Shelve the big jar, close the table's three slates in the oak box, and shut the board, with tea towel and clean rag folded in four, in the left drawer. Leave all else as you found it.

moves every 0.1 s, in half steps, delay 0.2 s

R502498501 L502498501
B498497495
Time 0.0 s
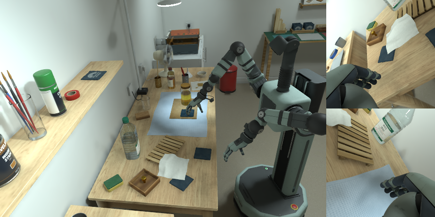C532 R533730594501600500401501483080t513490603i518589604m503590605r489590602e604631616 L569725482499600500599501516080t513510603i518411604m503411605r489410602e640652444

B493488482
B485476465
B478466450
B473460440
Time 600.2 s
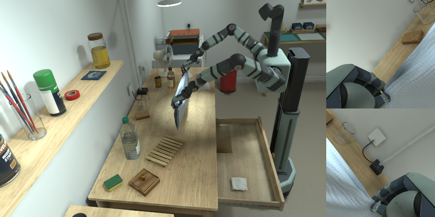C532 R528708720489599503402488519000t512539602i518548606m502547605r490542602e621630718 L501708587489599502598511481000t513460601i518449605m503452605r490456602e590627560

hold
R500496500
hold
hold
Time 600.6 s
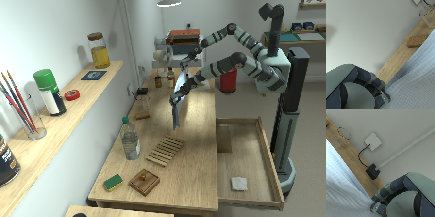C532 R525705720487599503402487518000t512539602i518548606m502547605r490542602e621629717 L499704587488599502597512481000t513460601i518449605m503452605r490456602e590626560

hold
hold
hold
L503500499
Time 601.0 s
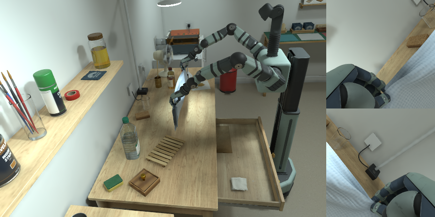C532 R525705720487599503402487518000t512539602i518548606m502547605r490542602e621630717 L499704587488599502597512481000t513460601i518449605m503452605r490456602e590626560

hold
hold
hold
hold
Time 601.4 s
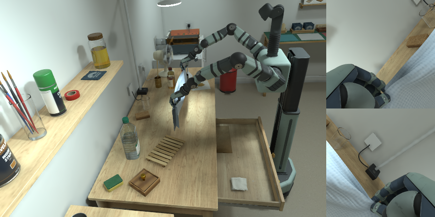C532 R525705720487599503402487518000t512539602i518548606m502547605r490542602e621630717 L499704587488599502597512481000t513460601i518449605m503452605r490456602e590627560

hold
hold
hold
hold
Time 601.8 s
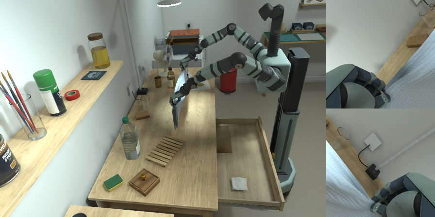C532 R525705720487599503402487518000t512539602i518548606m502547605r490542602e621630717 L499704587488599502597512481000t513460601i518449605m503452605r490456602e590627560

hold
hold
hold
hold
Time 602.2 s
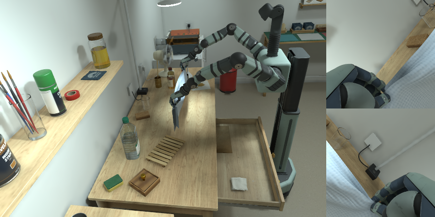C532 R525705720487599503402487518000t512539602i518548606m502547605r490542602e621630717 L499704587488599502597512481000t513460601i518449605m503452605r490456602e590627560

hold
hold
hold
R510502498 L511502496501500503500
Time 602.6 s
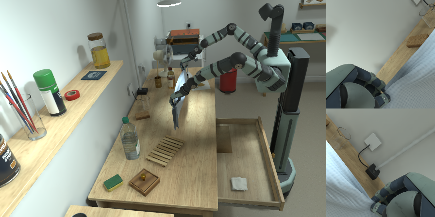C532 R525705720487599503402487518000t512539602i518548606m502547605r490542602e621630717 L499704587488599502597512481000t513460601i518449605m503452605r490456602e590627560

R518508495499500502500 L518506495
R520508494500500504500 L520506494501500503500
R520508496 L520506496
R524514496501500503500 L525512494501500503500e503504484
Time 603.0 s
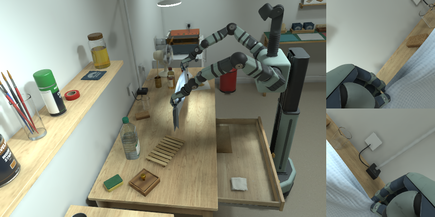C532 R527706720487599503403486518000t512539602i518548606m502547605r490542602e622629719 L501705587486599502597514481000t513460601i518449605m503452605r490456602e591626558

R529518494500500504500 L530518492500500504500e505502480
R535518492500500504500 L535520492500500504500
R535518492502500505500 L535518492500500504500
R535524492 L537522493502500505500
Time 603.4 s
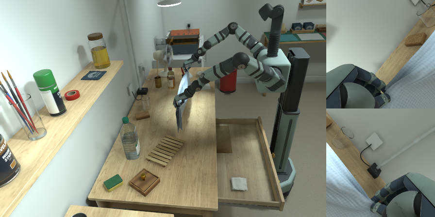C532 R532709719484599503403483518000t512539602i518548606m502547605r490542602e626629722 L507709585484599503597516481000t513460601i518449605m503452605r490456602e593625554

R537528493500500504500 L535528492
R535528492500500504500 L535530492500500504500
R535530492500500504500 L537528493500500504500
R537532493502500505500 L537530493502500505500
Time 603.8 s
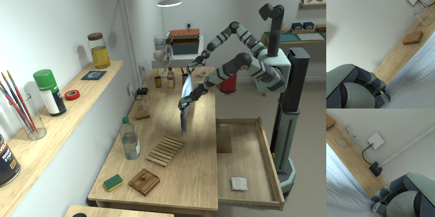C532 R540715717480598504404480518000t512539602i518548606m502547605r490542602e629630725 L514714584481598503596519481000t513460601i518449605m503452605r490456602e594625551

R537534493502500505500 L536532490501500507500
R535534492501500507500 L537534491501500507500
R537534493501500507500 L537534493502500505500
R537536493501500507500 L537536493502500505500
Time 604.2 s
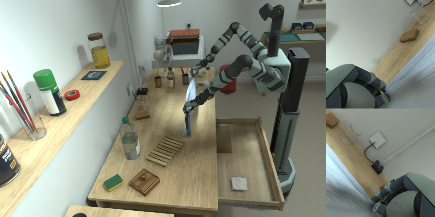C532 R547722715476597505405476518000t512539602i518548606m502547605r490542602e630632729 L521721582476597504595524482000t513460601i518449605m503452605r490456602e594627547

R537538493501500507500 L535536492501500507500
R535538492501500507500 L535536492503500508500
R535538492501500507500e504536524 L537538493503500508500
R536538490501498507500 L537538493501502507500
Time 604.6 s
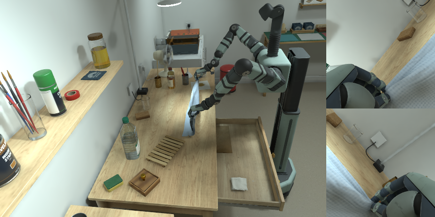C532 R554730714471596506406471518000t512539602i518548606m502547605r490542602e631638733 L528729581471596505594529482000t513459601i518449605m503452605r490456602e592632543

R535538492501498507500 L535538492501502507500
R535538492501500507500 L534538494501500507500
R533538491501500507500 L532538493501500507500
R532538493501500507500 L532538493503500508500
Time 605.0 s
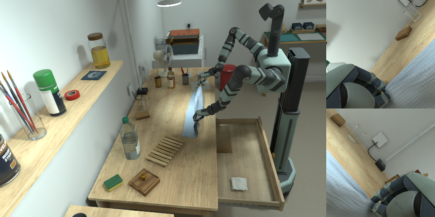C532 R561739712466594506408466517000t512539602i518548606m502547605r490542602e632646737 L536738579466594506592534482000t513459601i518449605m503452605r490456602e590640539

R530536492501500507500 L532536493503500508500
R530536492501500507500 L530536492501500507500
R528536493501498507500 L528536493501500507500
R525532494501498507500 L527532495504500506500
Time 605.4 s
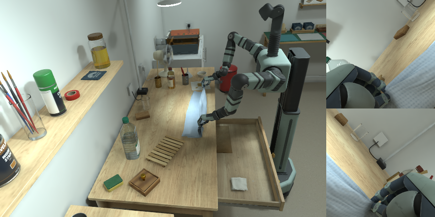C532 R568747711462592507409461517000t512539602i518548606m502547605r490542602e629657739 L542746578462592507590539483000t513459601i518449605m503452605r490456602e586652538

R523528493501500507500 L524528496502500505500
R522528495501500507500 L522526495502500505500e496558494
R522528495501500507500 L522526495502502505500e505564485
R524526492e508562502 L525526494502502505500e515564478
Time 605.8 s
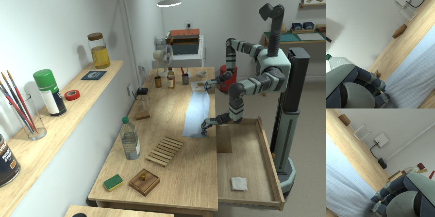C532 R573754710458591508411458516000t512539602i518548606m502547605r490542602e626669738 L547753577458591507589542483000t513459601i518449605m503452605r490456602e584666537

R524524492500500504500e521560508 L525526494502500505500e520566476
R525518494500500504500e521548508 L523518493500500504500e519550478
R520510496e515530505 L519508493e517528484
R512506499 L512504497
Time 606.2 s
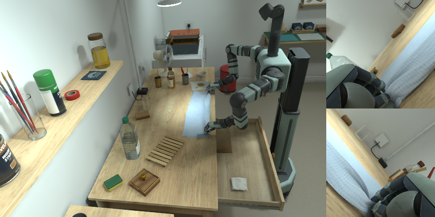C532 R578760709455589509412454516000t512539602i518548606m502547605r490542602e629681739 L552759575455589509587545483000t513459601i518449605m503452605r490456602e588679532

hold
hold
hold
R503502499
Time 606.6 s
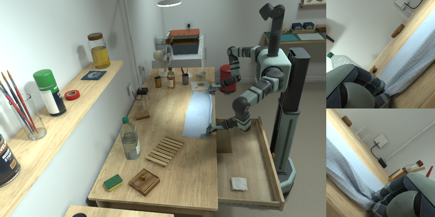C532 R579761708454589509413454516000t512540602i518548606m502547605r490542602e630683739 L554760574455589508587546483000t513459601i518449605m503452605r490456602e589680531

hold
L501498503
L500498504
hold
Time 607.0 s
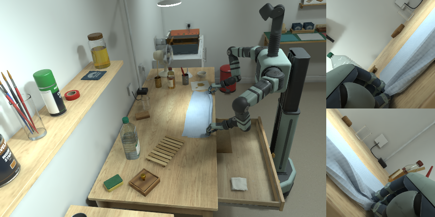C532 R580761708454589509413454516000t512540602i518548606m502547605r490542602e630683739 L554760575455589508587546483000t513459601i518449605m503452605r490456602e589680531

L502500501
hold
hold
R495492502e509490509 L495488502e507488490
R488482503e519480516 L488480506e513480477
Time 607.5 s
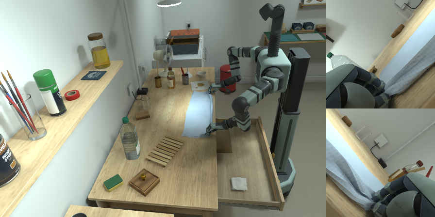C532 R580761708454589509413454516000t512540602i518548606m502547605r490542602e630683739 L554760575455589508587546483000t513459601i518449605m503452605r490456602e589680531

R485476504e515474514 L487476505e510476483
R483472503e508468511 L486474506e503470493
R478468505 L479468508
R471462506499500497500 L472462507501500498500
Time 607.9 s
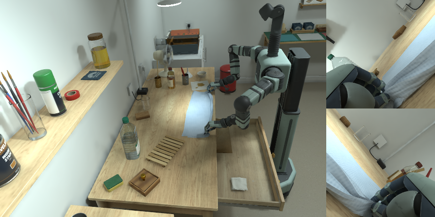C532 R576756709455589509413454516000t512540602i518548606m502547605r490542602e633679742 L550755576455589508587546483000t513459601i518449605m503452605r490456602e590675528

R468458507 L469460505499500497500
R470456508499500497500 L468458507499500497500
R466454506499500497500e506436501 L465454508499500497500
R461450508 L461450508499500497500e507432508
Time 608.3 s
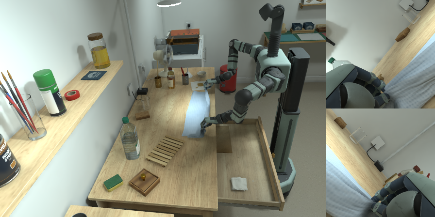C532 R569748710456589508412455516000t512540602i518548606m502547605r490542602e636667744 L543747578456589508588545483000t513459601i518449605m503452605r490456602e591663527

R458448509501500498500 L459448507499500497500
R457446511500500496500 L458448509499500497500
R457446511 L456448508499500497500
R455446511 L453448506499498497500
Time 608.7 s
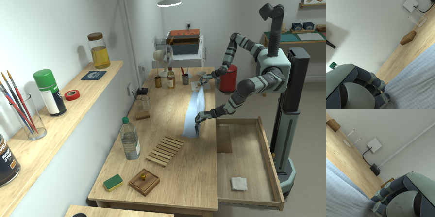C532 R559737712457590508411457516000t512540602i518548606m502547605r490542602e637654743 L534736580457590508588543482000t513459601i518449605m503452605r490456602e593649528

R453448511499500497500 L452448508500498496500
R453448511500502496500 L451448510
R454448509 L452448508
R454446509 L452448508
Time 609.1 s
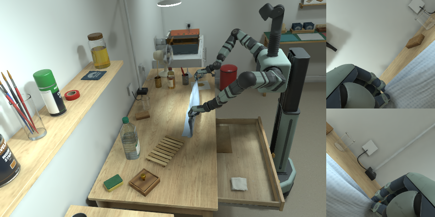C532 R548725715459591508411458517000t512540602i518548606m502547605r490542602e636646740 L523725582459591508589541483000t513459601i518449605m503452605r490456602e594640532

R454446509 L454448509
R452448508e484484483 L453448511
R453452511 L451452510
R453456511 L451456510e489494523
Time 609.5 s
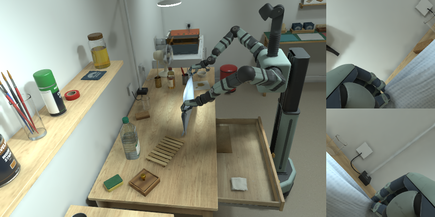C532 R538714717460591508410459517000t512540602i518548606m502547605r490542602e633640736 L512714584460591508590541483000t513459601i518449605m503452605r490456602e594635537

R451458510 L453458511e489498523
R452460508 L452462508
R451468510 L449468509
R449474509 L448476511
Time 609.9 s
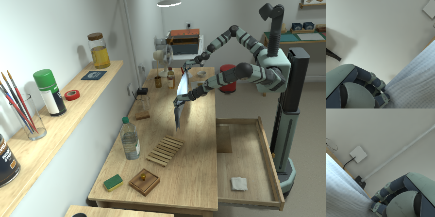C532 R526706719460591508410459517000t512540602i518548606m502547605r490542602e629638731 L501705586460591508590541483000t513459601i518449605m503452605r490456602e592634542

R446480510 L448480511
R446482512 L446484510
R446488512 L444488511
R444494511 L443494513
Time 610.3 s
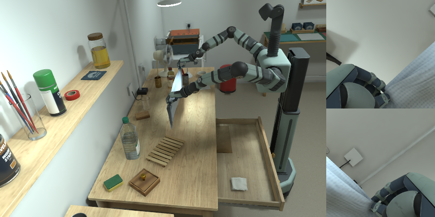C532 R514701722460591508410459517000t512540602i518548606m502547605r490542602e621639725 L489701589460591508590541483000t513459601i518449605m503452605r490456602e587636550

R442496510 L441498512
R446496510 L446498510
R469498505 L468498507
R493498501 L493496501499500502500
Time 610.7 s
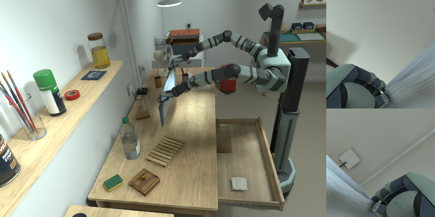C532 R501701724460591508410459517000t512540602i518548606m502547605r490542602e611645718 L476700592460591508590541483000t513459601i518449605m503452605r490456602e581643560

R506494501501500503500 L505494498
hold
R504498500
hold
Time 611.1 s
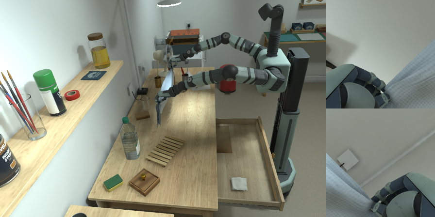C532 R500700725459591508411458516000t512540602i518548606m502547605r490542602e611645717 L474700592459591507589541483000t513459601i518449605m503452605r490456602e580644561

hold
R503500499
R503500499 L505498498
hold
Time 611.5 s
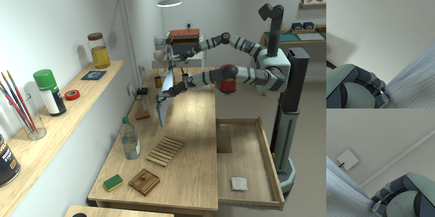C532 R500701725459591508411458516000t512540602i518548606m502547605r490542602e610646717 L474700592459591507589541483000t513459601i518449605m503452605r490456602e580644561

L504498497
hold
hold
hold
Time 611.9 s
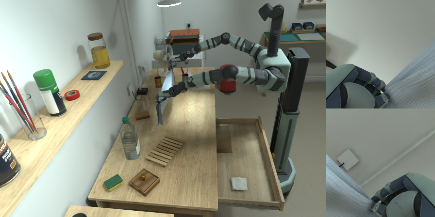C532 R499701725459591508411458516000t512540602i518548606m502547605r490542602e610646717 L474700592459591507589541483000t513459601i518449605m503452605r490456602e580644561

hold
hold
hold
hold
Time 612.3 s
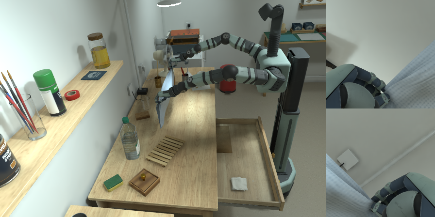C532 R500701725459591508411458516000t512540602i518548606m502547605r490542602e610646717 L474700592459591507589541483000t513459601i518449605m503452605r490456602e580644561

hold
hold
hold
hold
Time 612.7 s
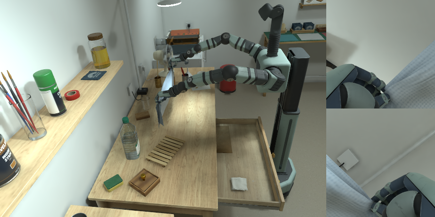C532 R499701725459591508411458516000t512540602i518548606m502547605r490542602e610646717 L474700592459591507589541483000t513459601i518449605m503452605r490456602e580644561

hold
hold
hold
hold
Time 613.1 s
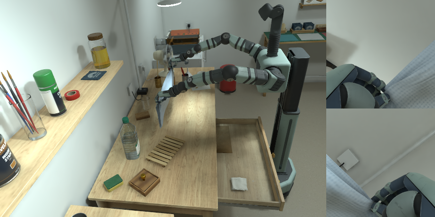C532 R499701725459591508411458516000t512540602i518548606m502547605r490542602e610646717 L474700592459591507589541483000t513459601i518449605m503452605r490456602e580644561

hold
hold
hold
hold
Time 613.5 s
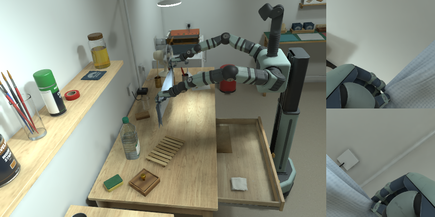C532 R499701725459591508411458516000t512540602i518548606m502547605r490542602e610646717 L474700592459591507589541483000t513459601i518449605m503452605r490456602e580644561

hold
hold
hold
hold
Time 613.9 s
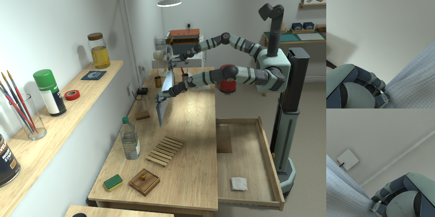C532 R499701725459591508411458516000t512540602i518548606m502547605r490542602e610646717 L474700592459591507589541483000t513459601i518449605m503452605r490456602e580644561

hold
hold
hold
hold
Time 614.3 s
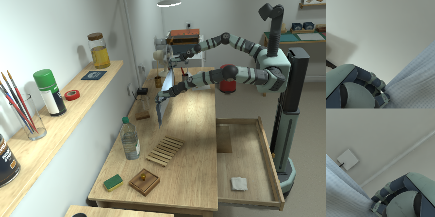C532 R499701725459591508411458516000t512540602i518548606m502547605r490542602e610646717 L474700592459591507589541483000t513459601i518449605m503452605r490456602e580644561

hold
hold
hold
hold
hold
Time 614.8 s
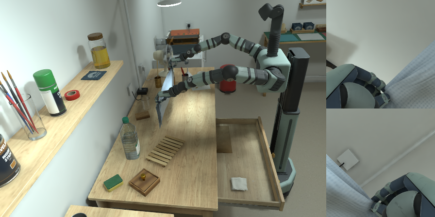C532 R499701725459591508411458516000t512540602i518548606m502547605r490542602e610646717 L474700592459591507589541483000t513459601i518449605m503452605r490456602e580644561

hold
R524508496 L522508495
R544518492 L545520490
R554520490 L554522488
R554520488 L554522490
R554524490 L554524490
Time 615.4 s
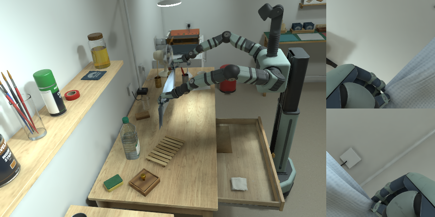C532 R507705723459591508411458516000t512540602i518548606m502547605r490542602e615643721 L481704590459591507589542483000t513459601i518449605m503452605r490456602e583641555

R554526490e525502527 L554526488e513496464
R554526488 L554524488
R554524488 L557524487
R556524489 L557522487
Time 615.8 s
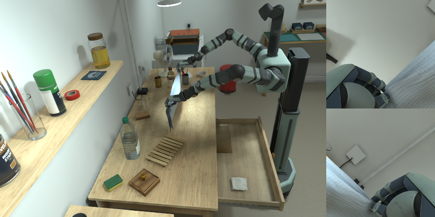C532 R518710721459591508411458517000t512540602i518548606m502547605r490542602e622642728 L492710588459591507589542483000t513459601i518449605m503452605r490456602e586639548

R556526489 L556526489
R556528489 L556526489
R554528488 L554528488
R554530490 L554530490
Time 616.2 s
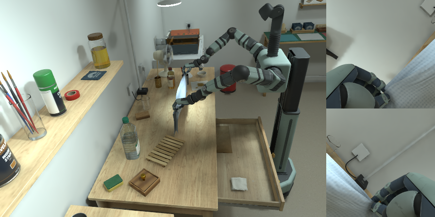C532 R530716718459591508411458517000t512540602i518548606m502547605r490542602e627642732 L504715585459591507589542483000t513459601i518449605m503452605r490456602e590638541

R552534489 L552534489
R552536489e514520518 L552536489
R549536490e514522518 L552536489
R548540492e510526516 L549538490
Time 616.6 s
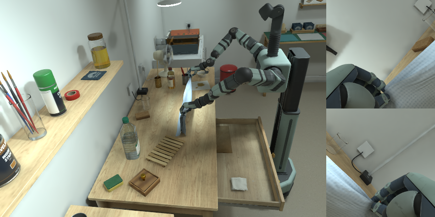C532 R541723716459591508411458517000t512540602i518548606m502547605r490542602e632644737 L515723583459591507589542483000t513459601i518449605m503452605r490456602e592640536

R547542489 L546542491502500501500
R545544490499500502500 L545544490501500503500e498534481
R545544490 L545544490
R542546491501498503500 L543544489501500503500
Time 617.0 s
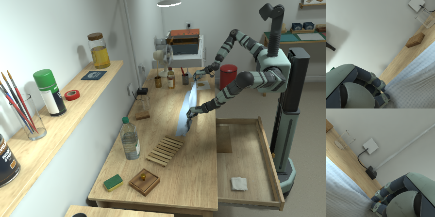C532 R551732714459591508411458517000t512540602i518548606m502547605r490542602e634650740 L525732581458591507589542483000t513459601i518449605m503452605r490456602e592645532

R539548492501498503500 L540546490
R539550492501500503500 L537548491501502503500
R537548491500500504500 L538548494501502503500
R536544490 L534544494501500503500
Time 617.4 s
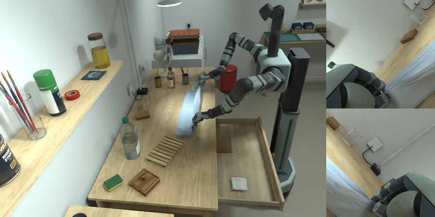C532 R559743712457590509411456516000t512540602i518548606m502547605r490542602e633658741 L534742579457590508588543483000t513459601i518449605m503452605r490456602e590653531

R530540492 L532542493503500504500
R528540493501500503500 L529540494
R530540492500500504500 L530538492500500504500
R535538492 L534536494
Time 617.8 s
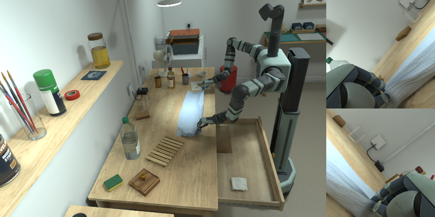C532 R566753711456589509412455516000t512540602i518548606m502547605r490542602e628667740 L541752578456589509588545483000t513459601i518449605m503452605r490456602e587664533

R537534491 L539534492
R541522489e502546496 L540522490e510546489
R538512490e515540505 L537512491e521538475
R525504494e515524505 L525504494e514520480
